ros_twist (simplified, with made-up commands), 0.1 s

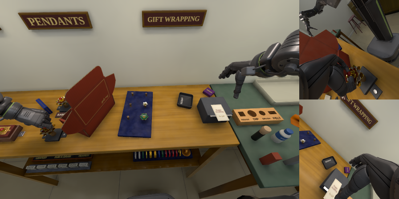R 434 -312 257, 0 0 -100, 100 0 0, 81, tips 13 -10 103, 18 89 104, 3 90 105, -11 90 102, -24 88 86. L 441 403 68, 14 -4 -99, 22 98 -1, 5, tips 15 -27 91, 15 -50 93, 5 -38 53, -8 -36 47, -19 -35 42. Base. Camera 130 -7 565, 65 -6 -76, -9 -100 0

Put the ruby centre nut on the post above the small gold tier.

right_twist: {linear: {x: 0.000, y: 0.000, z: 0.000}, angular: {x: 0.00, y: 0.00, z: 0.00}}
right_gripper: {position: 0.081}
right_thumb: {thumb_x: 0.000, thumb_y: 0.000, thumb_z: 0.000}
right_index: {index_x: 0.000, index_y: 0.000, index_z: 0.000}
right_middle: {middle_x: 0.000, middle_y: 0.000, middle_z: 0.000}
right_ring: {ring_x: 0.000, ring_y: 0.000, ring_z: 0.000}
right_little: {little_x: 0.000, little_y: 0.000, little_z: 0.000}
left_twist: {linear: {x: 0.001, y: 0.003, z: 0.002}, angular: {x: 0.02, y: 0.01, z: 0.38}}
left_gripper: {position: 0.007}
left_thumb: {thumb_x: 0.001, thumb_y: 0.017, thumb_z: 0.003}
left_index: {index_x: -0.001, index_y: -0.016, index_z: 0.004}
left_middle: {middle_x: 0.000, middle_y: 0.000, middle_z: 0.000}
left_ring: {ring_x: 0.000, ring_y: 0.000, ring_z: 0.000}
left_little: {little_x: 0.000, little_y: 0.000, little_z: 0.000}
cmd_vel: {linear: {x: 0.000, y: 0.000}, angular: {z: 0.00}}
